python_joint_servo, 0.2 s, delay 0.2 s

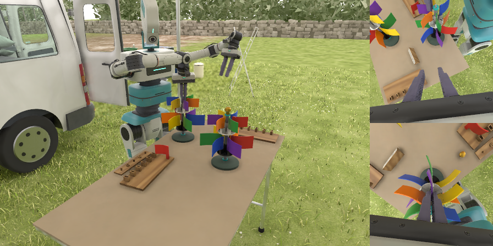R joints 106 18 -93 105 -68 83 124, 352 4 1048, -10 8 -99, -61 -79 0, 5. L joints 114 74 -89 94 -57 104 -62, 399 341 1159, -3 -42 -91, -100 5 1, 38. Torso joints 402. Base. Camera 1439 -1085 1527, -65 66 -38, 71 70 -1
right.servo_j([1.856, 0.307, -1.626, 1.827, -1.193, 1.456, 2.157])
right.gripper.move(0.005)
left.servo_j([1.995, 1.293, -1.553, 1.644, -0.990, 1.815, -1.091])
left.gripper.move(0.038)
torso.move(0.402)
base.move(0.000, 0.000, 0.000)

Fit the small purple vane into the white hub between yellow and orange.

right.servo_j([1.853, 0.307, -1.628, 1.829, -1.197, 1.452, 2.157])
right.gripper.move(0.020)
